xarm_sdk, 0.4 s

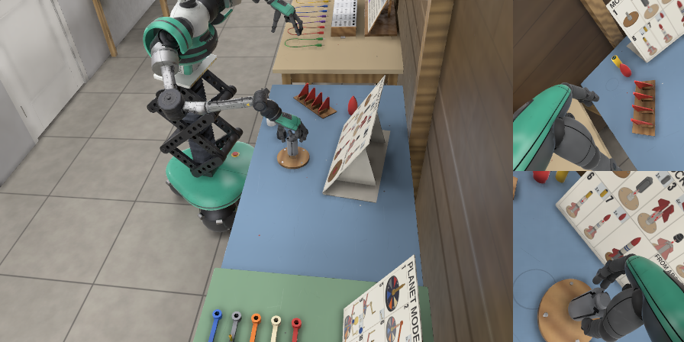R 614 -316 96, 2 -1 -100, 92 39 1, 52, tips 15 14 124, 24 80 126, 7 80 126, -10 40 66, -22 39 59. L 448 116 319, 0 0 -100, -100 0 0, 96, tips 15 12 123, 23 -106 124, 6 -106 125, -10 -40 66, -21 -39 60. Base. Camera 1120 -1612 1193, -35 66 -67, 92 38 -10
right.set_servo_cartesian([614.2, -316.4, 96.4, 179.4, 1.0, 112.8])
right.set_gripper_position(458)
right.move_thumb(14.8, 13.5, 124.4)
right.move_index(23.5, 80.2, 126.0)
right.move_middle(6.6, 80.3, 125.6)
right.move_ring(-9.8, 40.3, 65.8)
right.move_little(-21.7, 39.4, 59.4)
left.set_servo_cartesian([447.9, 115.7, 319.0, 179.9, 0.0, -90.0])
left.set_gripper_position(850)
left.move_thumb(15.2, 12.3, 123.0)
left.move_index(23.2, -105.5, 124.3)
left.move_middle(5.9, -106.2, 125.3)
left.move_ring(-9.7, -39.9, 66.0)
left.move_little(-21.2, -38.9, 59.7)
base.move(0.0, 0.0, 0.0)

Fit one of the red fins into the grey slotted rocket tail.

right.set_servo_cartesian([616.7, -294.4, 144.0, 178.6, -0.9, 108.4])
right.set_gripper_position(515)
right.move_thumb(14.8, 10.3, 124.4)
right.move_index(23.5, 83.9, 126.0)
right.move_middle(6.5, 83.3, 125.6)
right.move_little(-20.9, 38.7, 59.9)
left.set_servo_cartesian([447.7, 115.9, 319.2, 180.0, 0.0, -90.0])
left.move_thumb(15.1, 12.0, 123.1)
left.move_index(23.1, -105.7, 124.2)
left.move_middle(6.0, -106.2, 125.3)
left.move_ring(-9.7, -39.9, 65.8)
left.move_little(-20.6, -38.8, 60.2)
